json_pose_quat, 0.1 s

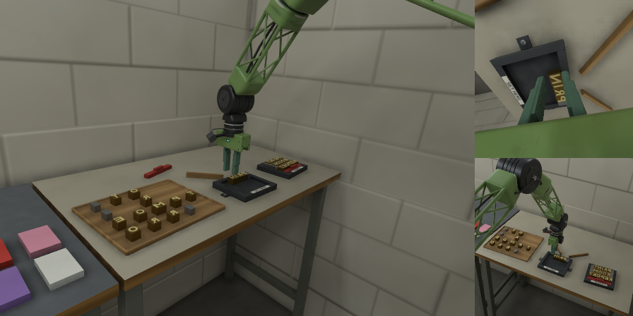R 982 -150 51, 0 -1 -100, 100 0 0, 29. Base. Camera 370 531 395, 62 -72 -30, -74 -67 8
{"arm": {"position": [0.982, -0.150, 0.051], "rotation": [0.001, 0.706, 0.708, -0.004], "gripper": 0.029}, "base": [0.000, 0.000, 0.000]}

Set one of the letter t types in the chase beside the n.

{"arm": {"position": [0.980, -0.109, 0.057], "rotation": [0.001, 0.700, 0.714, -0.004], "gripper": 0.040}}
